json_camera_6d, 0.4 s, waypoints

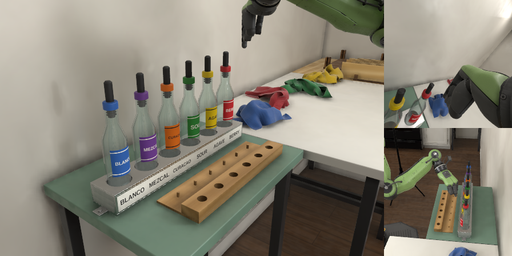R 141 -221 860, -7 79 61, 3 -61 79, 0, tips 21 43 81, 18 46 124, 6 43 75, -10 41 67. Base. Camera 1237, -1 -92 -38
{"arm": {"position": [0.141, -0.221, 0.860], "rotation": [-0.997, -0.072, -0.021, 0.028, -0.614, 0.789], "gripper": 0.000, "thumb": [0.021, 0.043, 0.081], "index": [0.018, 0.046, 0.124], "middle": [0.006, 0.043, 0.075], "ring": [-0.010, 0.041, 0.067]}, "base": [0.000, 0.000, 0.000]}

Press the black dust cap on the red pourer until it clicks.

{"arm": {"position": [0.179, -0.185, 0.840], "rotation": [-0.992, -0.104, 0.072, 0.120, -0.584, 0.803], "gripper": 0.000, "thumb": [0.022, 0.044, 0.081], "index": [0.017, 0.047, 0.124], "middle": [0.006, 0.043, 0.075], "ring": [-0.010, 0.041, 0.067]}, "base": [0.000, 0.000, 0.001]}
